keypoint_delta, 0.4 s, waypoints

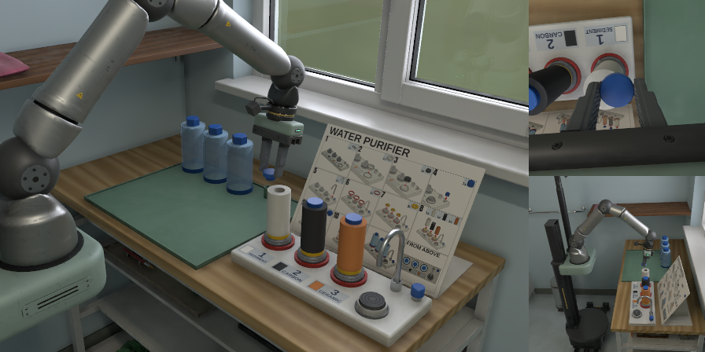R 25 543 1212, -14 98 -15, -73 0 68, 35. Base. Camera 765, 1 42 91, 100 -2 0

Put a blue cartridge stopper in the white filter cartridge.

R520505496497499502503500496 B500500500
